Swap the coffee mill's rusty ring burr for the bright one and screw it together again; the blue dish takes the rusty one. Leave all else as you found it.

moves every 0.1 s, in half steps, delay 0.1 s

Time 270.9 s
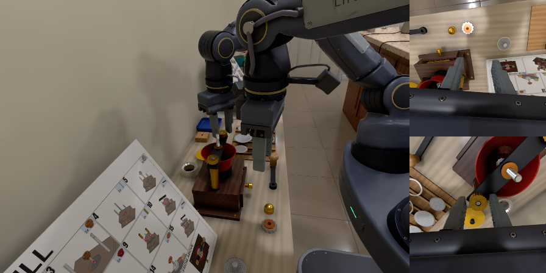C530 R506583391500600500412500453035e573511430 L522568337500600500456500410042e579493286

R501498501500618500500
R501500501501616499500
R501498499500616500500
R501498499500616500500
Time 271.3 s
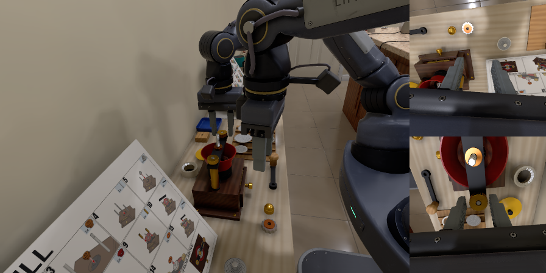C530 R506583391500600500406500535035e574507425 L522568337500600500456500410042e579493286

R503498500500616500500
R501498501500616500500
R503498500500618500500
R503498500500618500500
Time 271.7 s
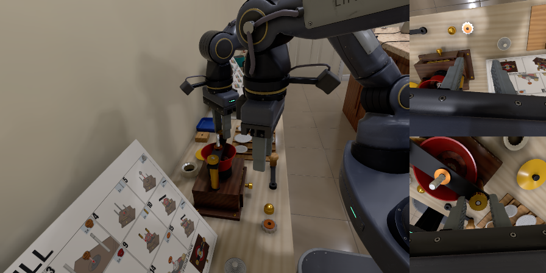C530 R506583391500600500462500593035e576505420 L522568337500600500456500410042e579493286

R503498500500616500500
R501500501500616500500
R501500501500616500500e503496479
R503498500500616500500
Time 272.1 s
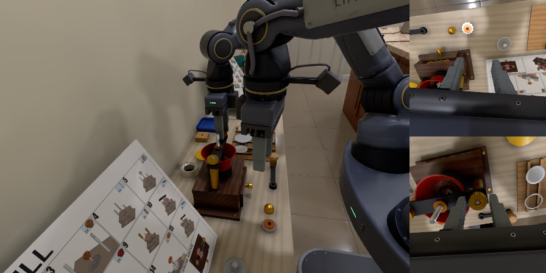C530 R506583391500600500545500590035e578503414 L522568337500600500456500410042e579493286

R501498501500616500500
R503498500500616500500
R503500500500614500500
R503498500500618500500
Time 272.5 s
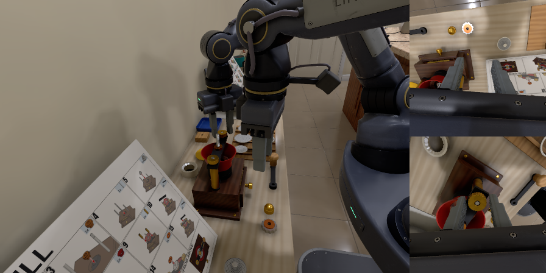C530 R506583391500600500596500528035e579501409 L522568337500600500456500410042e579493286

R501498501500616500500
R501498501500608500500
R503500500500568500500
R503500500501528501500
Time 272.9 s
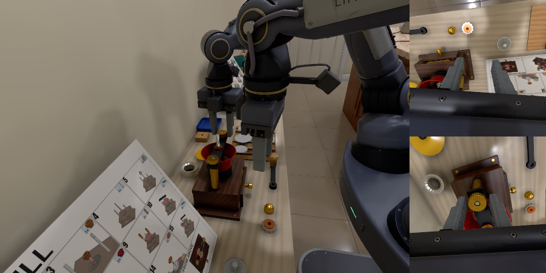C530 R506583391500600500586500448035e580501403 L522568337500600500456500410042e579493286

hold
R501498501500500500482
hold
hold
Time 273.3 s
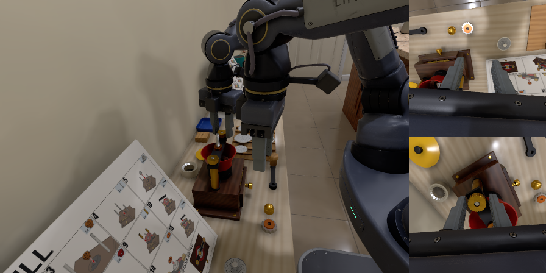C530 R506583391500600500578500438035e580501401 L522568337500600500456500410042e579493286

R503498500
hold
hold
R503498500500492500500
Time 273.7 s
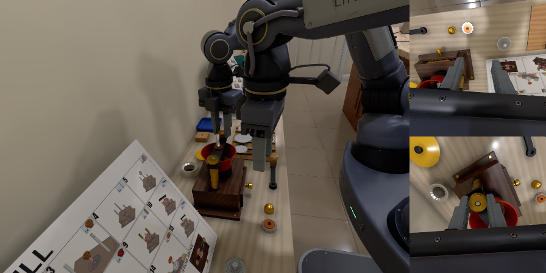C530 R506583391500600500579500438026e580501401 L522568337500600500456500410042e579493286

R503498500500452500500
R503498500500410500500
R504498498500390500500
R504498498500384500500
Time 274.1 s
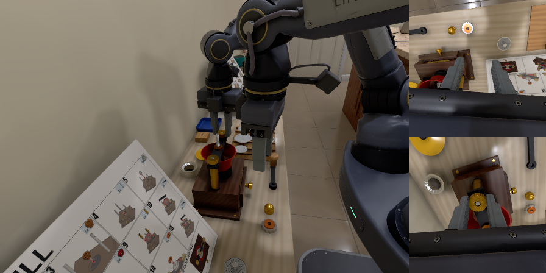C530 R506583391500600500594500466026e580501404 L522568337500600500456500410042e579493286

R504498498500382500500
R504498498500382500500
R504498498499382499500
R504498498499384499500
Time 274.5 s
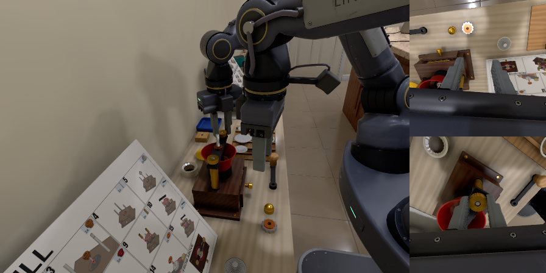C530 R505583391500600501588500547026e579502410 L522568337500600500456500410042e579493286

R504498498499382499500
R506498500499384499500
R506498500500382500500
R506498500500380500500
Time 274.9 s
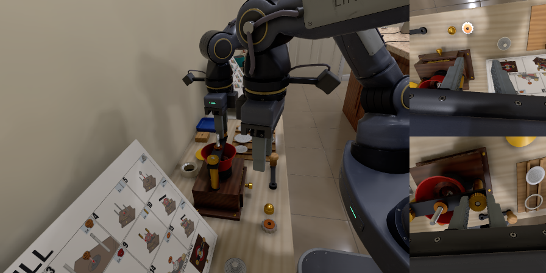C530 R505583391500600500535500594026e577503416 L522568337500600500456500410042e579493286

R506498500500384497500
R506498500501382499500
R506498500500384500500e486516531
R506498500500382500500
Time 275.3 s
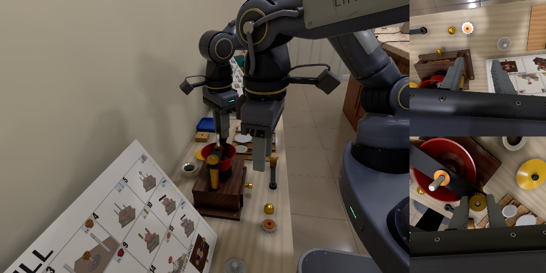C530 R505582391500600500445500584026e576505421 L522568337500600500456500410042e579493286

R504498501501382499500
R504498501501384499500
R504498501500384500500
R504498501500384500500
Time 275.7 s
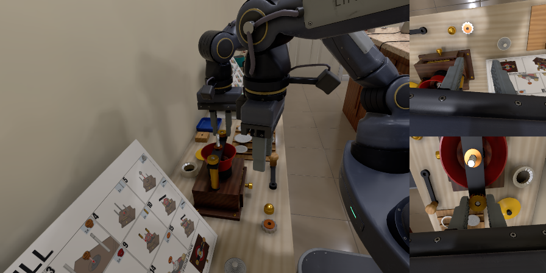C530 R505582390500600500401500514026e574508426 L522568337500600500456500410042e579493286

R504498501500382500500
R504498501500382500500
R504498501500382500500
R503498500500392500510
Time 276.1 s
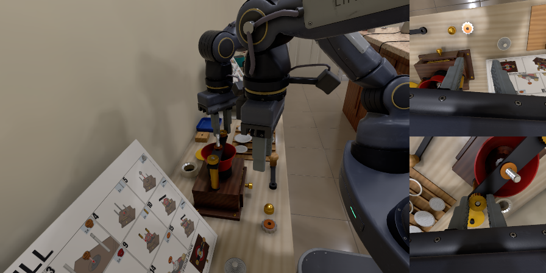C530 R506582391500600500417500444026e572511431 L522568337500600500456500410042e579493286

R503498500500428500509
hold
hold
R501498501500508500500
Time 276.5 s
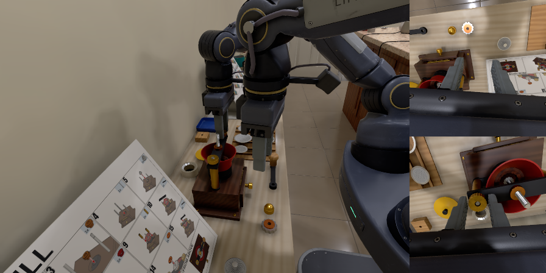C530 R506582390500600500465500406036e571513433 L522568337500600500456500410042e579493286

R501500501500546500500
R503500500500590500500
R503498500500612500500
R503498500500616500500
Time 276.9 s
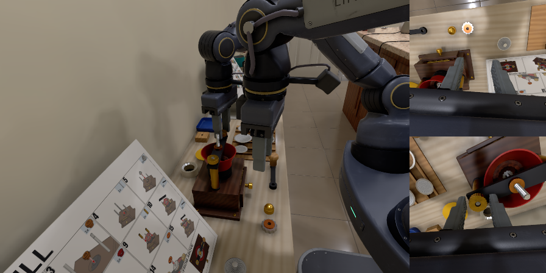C530 R506582391500600500438500422035e572512431 L522568337500600500456500410042e579493286

R501498501500616500500e505490483
R501498501500618500500
R501498501500616500500
R503498500500616500500
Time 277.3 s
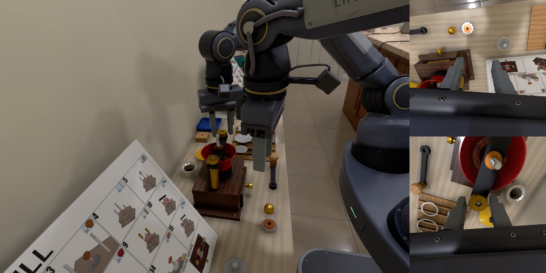C530 R506582391500600500401500483035e574509428 L522568337500600500456500410042e579493286

R503498500500618500500
R501498499500616500500
R503498500500616500500
R503498500500616500500
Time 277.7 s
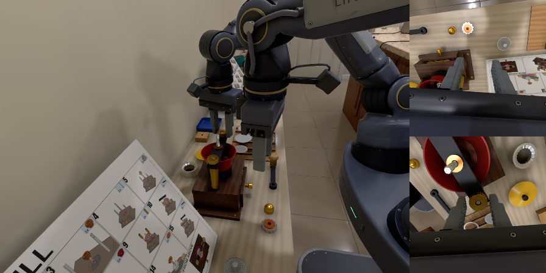C530 R506582391500600500429500570035e575506423 L522568337500600500456500410042e579493286

R501500501500616500500
R501500501500616500500
R503498500500616500500
R503498500500618500500
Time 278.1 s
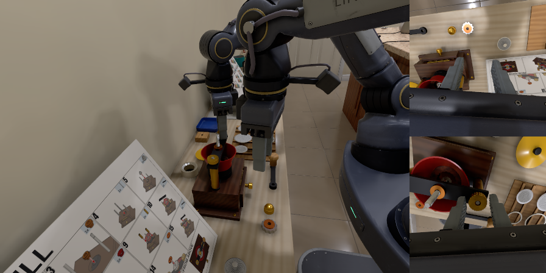C530 R506582391500600500493500600035e577504417 L522568337500600500456500410042e579493286

R503498500500616500500
R501500501500614500500
R501498501500616500500
R501498501500616500500
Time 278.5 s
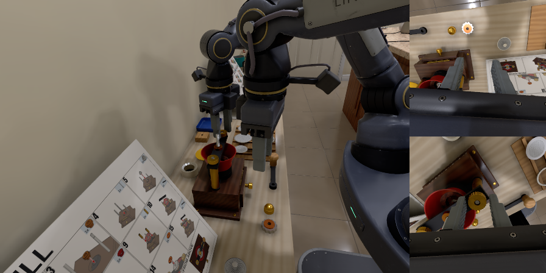C530 R506582391500600500577500564035e578502411 L522568337500600500456500410042e579493286

R503498500501616501500
R503500500501616501500e503498476
R503498500500614500500
R501498501500610500500
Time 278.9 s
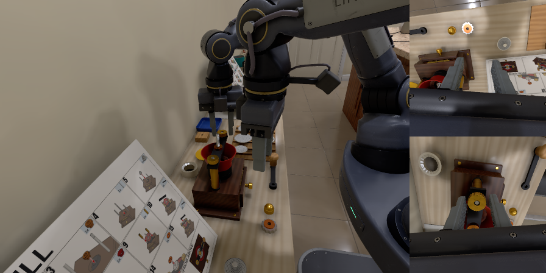C530 R506582390500600501599500487035e580501406 L522568337500600500456500410042e579493286

R501498501500570500500
R503500500
hold
R503498500500500500482
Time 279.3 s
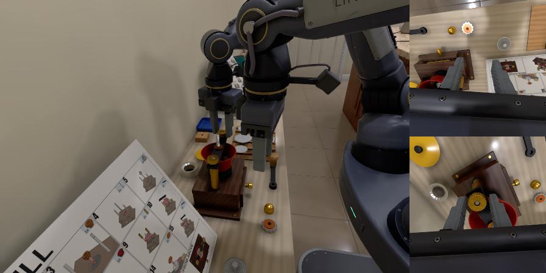C530 R506582391500600500579500438035e580501402 L522568337500600500456500410042e579493286

hold
hold
hold
hold
hold
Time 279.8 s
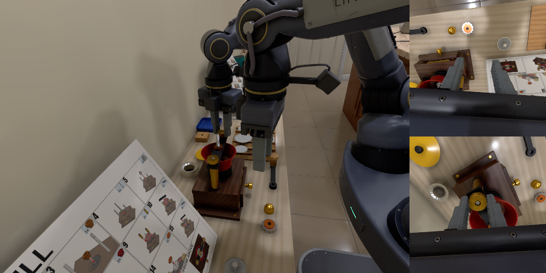C530 R506582391500600500579500438026e580501402 L522568337500600500456500410042e579493286

hold
hold
R503500500500452500500
R504500501500406500500
R504500501500384500500
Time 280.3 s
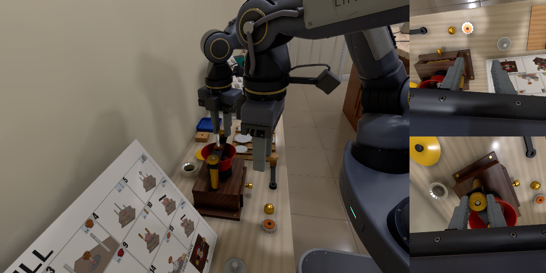C530 R506582391500600500585500447026e580501403 L522568337500600500456500410042e579493286

R504500501500382500500
R503500500500382500500
R503500500499380499500
R503500500499382499500
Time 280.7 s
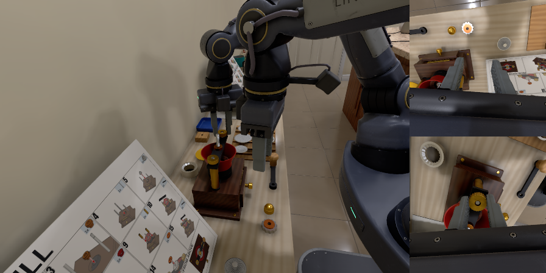C530 R506582391500600501596500527026e579501409 L522568337500600500456500410042e579493286

R504500498500382500500
R504500498500382500500
R504500498499384499500
R506500500499386499500
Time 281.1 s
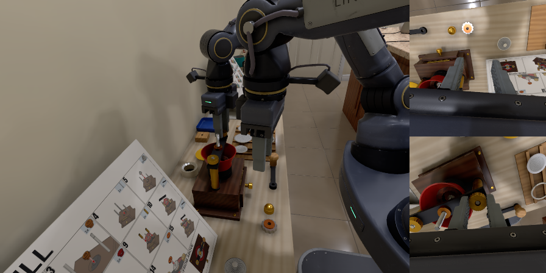C530 R506582391499600500543500590026e578503415 L522568337500600500456500410042e579493286

R506500500500384500500
R506500500500382500500
R504500498501382499500
R504500498501384499500
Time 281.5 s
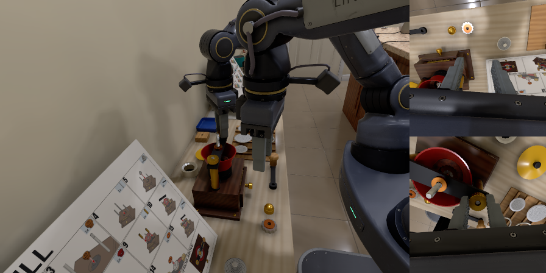C530 R506582391499600500463500593026e576505420 L522568337500600500456500410042e579493286

R504500498500382500500
R506500500499382499500
R506500500499386499500
R506500500500384500500
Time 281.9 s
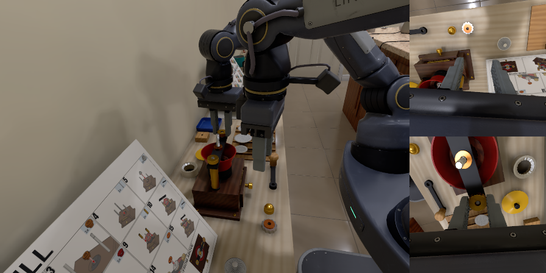C530 R506582391500600500406500534026e575507425 L522568337500600500456500410042e579493286

R506500500501382499500
R504500498501382499500e485522526
R504500498500384500500
R506500500499384499500
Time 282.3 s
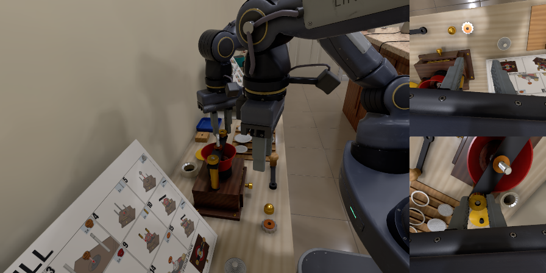C530 R506582391500600500412500453026e573510430 L522568337500600500456500410042e579493286

R506500500500390497510
R506500500500432500509
R506500500500472500500
hold
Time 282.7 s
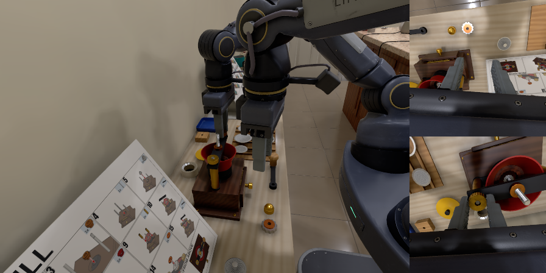C530 R506582391499600500463500407026e571514433 L522568337500600500456500410042e579492286

R503500500500500497500
hold
R500498500500508500500
R503498500500546500500
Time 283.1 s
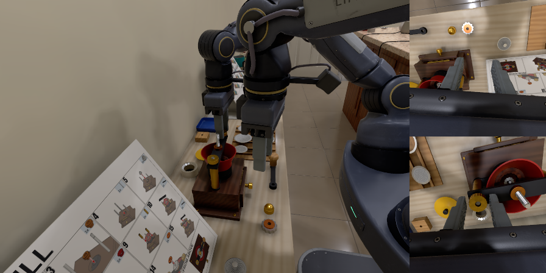C530 R506582391500600500465500406035e571514433 L522568337500600500456500410042e579493286

R503498500500590500500
R503498500500612500500
R503498500500616500500
R503500500500616500500
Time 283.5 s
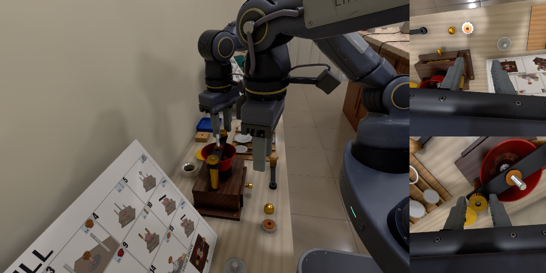C530 R506582391501600500430500429035e572511431 L522568337500600500456500410042e579493286

R501500501501614501500
R501498501501618501500
R503498500500616500500
R503498500500618500500
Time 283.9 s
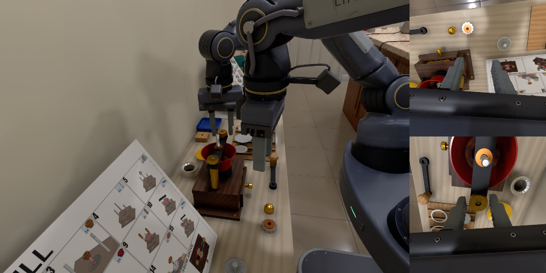C530 R506582391500600500401500514035e574508426 L522568337500600500456500410042e579493286

R500498500500616500500
R500498500500616500500
R503498500500616500500
R503498500500618500500e507492483
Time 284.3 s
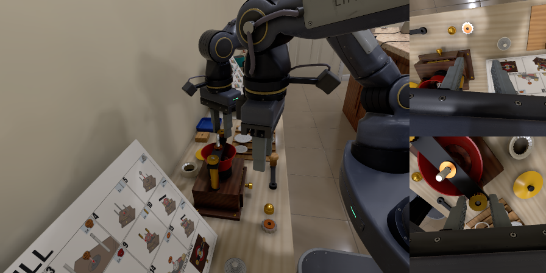C530 R506582391500600500436500577035e576505421 L522568337500600500456500410042e579493286

R503498500500616500500
R501500501500616500500
R503498500500618500500
R503498500500616500500
